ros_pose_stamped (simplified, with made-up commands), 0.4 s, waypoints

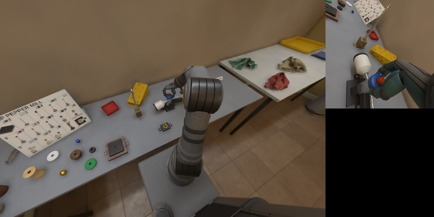R 450 -140 121, -1 -2 -100, 76 65 -2, 33, tips 13 17 104, 21 62 105, 4 63 105. Base. Head -26 52. Camera 7 125 637, 56 -27 -79, -44 -90 0
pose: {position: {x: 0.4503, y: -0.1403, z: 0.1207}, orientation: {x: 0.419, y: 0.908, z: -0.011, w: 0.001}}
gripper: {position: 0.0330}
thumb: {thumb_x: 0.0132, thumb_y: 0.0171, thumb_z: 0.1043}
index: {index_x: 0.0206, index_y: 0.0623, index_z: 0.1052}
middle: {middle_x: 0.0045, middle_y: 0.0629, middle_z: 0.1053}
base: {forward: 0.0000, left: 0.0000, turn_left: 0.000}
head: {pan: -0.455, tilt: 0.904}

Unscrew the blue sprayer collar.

pose: {position: {x: 0.4509, y: -0.1404, z: 0.1216}, orientation: {x: -0.084, y: 0.996, z: 0.001, w: -0.002}}
gripper: {position: 0.0181}
thumb: {thumb_x: 0.0153, thumb_y: 0.0475, thumb_z: 0.0933}
index: {index_x: 0.0186, index_y: 0.0467, index_z: 0.1016}
middle: {middle_x: 0.0044, middle_y: 0.0472, middle_z: 0.0997}
base: {forward: 0.0000, left: -0.0001, turn_left: 0.000}
head: {pan: -0.452, tilt: 0.904}
